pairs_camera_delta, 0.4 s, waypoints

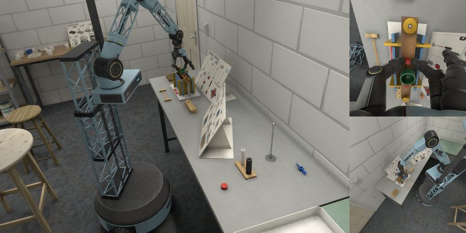R 49 -378 2238, 14 82 55, 96 -26 14, 13, tips 0 -19 175, 30 95 176, 0 17 178, -30 95 176. Base. Camera 1034, -11 -85 -52

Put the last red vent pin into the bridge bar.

position x=-1 y=-6 z=-3 grip=+15 thumb thumb_x=+0 thumb_y=-7 thumb_z=+0 index index_x=+0 index_y=+25 index_z=-15 middle middle_x=+0 middle_y=+8 middle_z=-1 ring ring_x=+0 ring_y=+24 ring_z=-15 | base forward=+0 left=+0 turn_left=+0.0
